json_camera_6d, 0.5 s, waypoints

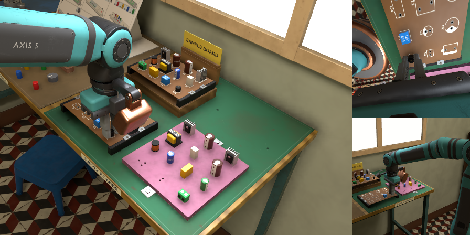R -152 30 789, -7 77 63, 71 -41 58, 14. Camera 561, 7 -77 -63
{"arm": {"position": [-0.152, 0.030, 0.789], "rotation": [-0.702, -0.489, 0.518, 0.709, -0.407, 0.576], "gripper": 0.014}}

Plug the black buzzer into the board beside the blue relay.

{"arm": {"position": [-0.152, 0.031, 0.790], "rotation": [-0.706, -0.489, 0.511, 0.704, -0.411, 0.579], "gripper": 0.026}}
